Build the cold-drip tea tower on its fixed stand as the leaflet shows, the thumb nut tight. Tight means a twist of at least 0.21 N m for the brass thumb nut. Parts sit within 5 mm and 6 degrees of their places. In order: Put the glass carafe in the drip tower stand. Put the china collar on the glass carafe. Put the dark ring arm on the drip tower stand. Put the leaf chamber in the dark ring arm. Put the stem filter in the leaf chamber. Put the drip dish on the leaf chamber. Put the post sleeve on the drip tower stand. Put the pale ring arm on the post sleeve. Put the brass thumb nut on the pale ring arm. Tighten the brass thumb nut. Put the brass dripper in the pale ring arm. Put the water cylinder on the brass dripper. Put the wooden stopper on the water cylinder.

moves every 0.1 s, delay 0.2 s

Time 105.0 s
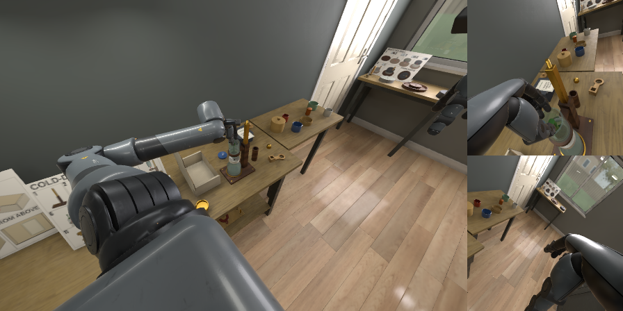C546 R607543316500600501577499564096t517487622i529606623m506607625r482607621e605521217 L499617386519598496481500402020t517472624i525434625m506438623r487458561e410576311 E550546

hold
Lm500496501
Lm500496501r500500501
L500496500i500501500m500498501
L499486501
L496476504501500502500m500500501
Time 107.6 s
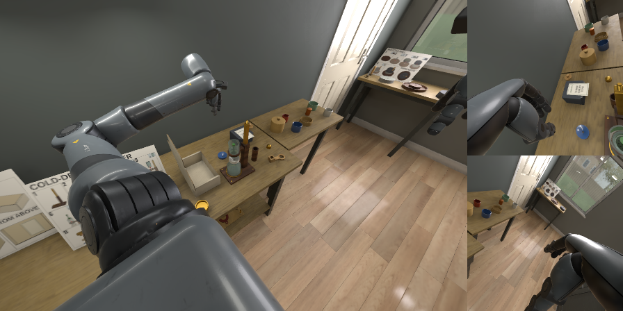C546 R607543316500600501577499564096t517487622i529606623m506607625r482607621e606521217 L480590405500600500482500402020t517471624i525435624m506435625r487459567e413564319 E550546

B529500496
B535500496
B540500495
B545500495
B549500494
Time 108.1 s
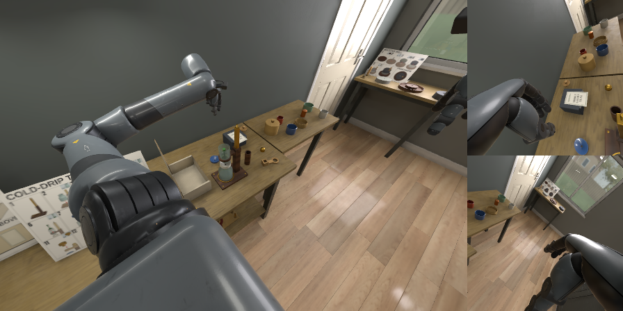C546 R607543316500600501577499564096t517487622i529606623m506607625r482607621e605521217 L480590405500600500482500402020t517471624i525435624m506435625r487459567e412564319 E550546

B554500494
B557499493
B561499493
B564499494
B566500496
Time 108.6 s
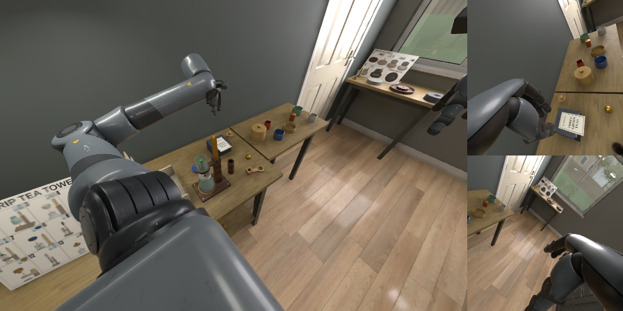C546 R607543316500600501577499564096t517487622i529606623m506607625r482607621e605521216 L480590405500600500482500402020t517471624i525435624m506435625r487459567e412564319 E550546

B568500494
B569499493
B570499491
B571499493
B571500494
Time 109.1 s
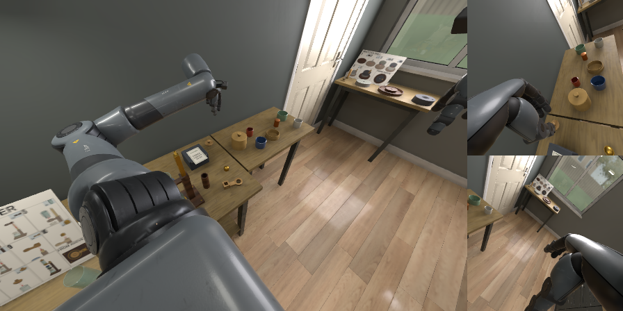C546 R607543316500600501577499564096t517487622i529606623m506607625r482607621e606521216 L480590405500600500482500402020t517471624i525435624m506435625r487459567e412563319 E550546

B570500494
B568500493
B567499492
B564499493
B562499494
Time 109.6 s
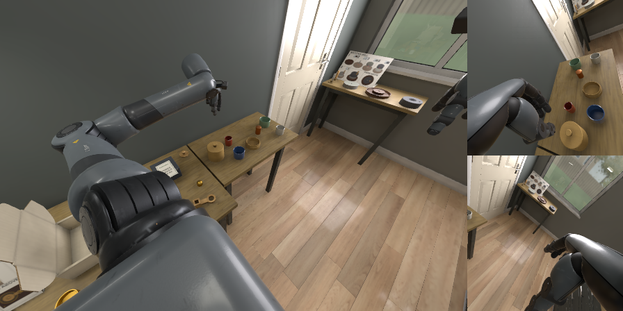C546 R607544316500600501577499564096t517487622i529606623m506607625r482607621e605521216 L480590405500600500482500402020t517471624i525435624m506435625r487459567e412563318 E550546

B559500496
B555500495
B551500495
B546500494
B541500495
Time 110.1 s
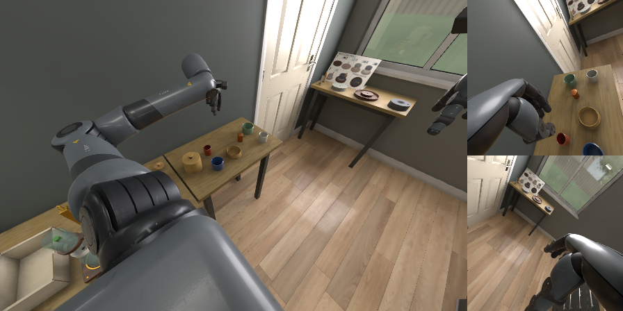C546 R607544316500600501577499564096t517487622i529606623m506607625r482607621e605521216 L480590405500600500482500402020t517471624i525435624m506435625r487459567e412563318 E550546

B537500496
B532500497
B526500497
B519500498
B513500498
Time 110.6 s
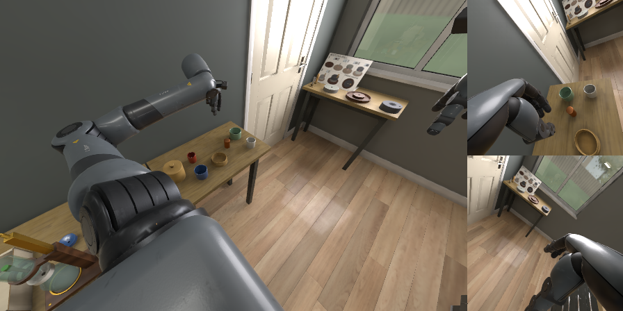C546 R607544316500600501577499564096t517487622i529606623m506607625r482607621e605521216 L480590405500600500482500402020t517471624i525435624m506435625r487459567e412563319 E550546

B508500499
B503500500
B500500504
B499500509
B500500515
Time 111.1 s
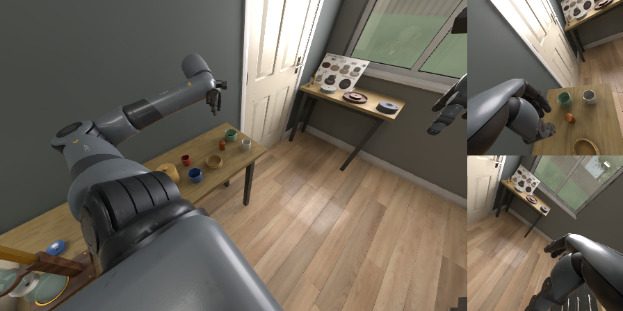C546 R607544316500600501577499564096t517487622i529606623m506607625r482607621e605521216 L480590405500600500482500402020t517471624i525435624m506435625r487459567e412563319 E550546

B500500520
L499500501 B500500525
R499500501 L499500500 B500500530
B500500534
B500500538
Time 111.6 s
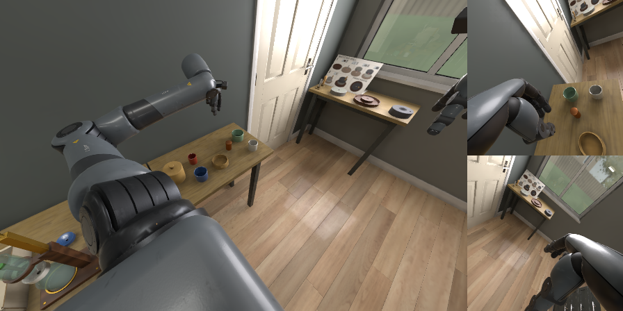C546 R607544316500600501577499564096t517487622i529606623m506607625r482607621e605521216 L480590405500600500482500402020t517471624i525435624m506435625r487459567e412563319 E550546

L499500500 B500500542
L499500500 B500500547
B500500551
R499500500 B500500555
B500500558
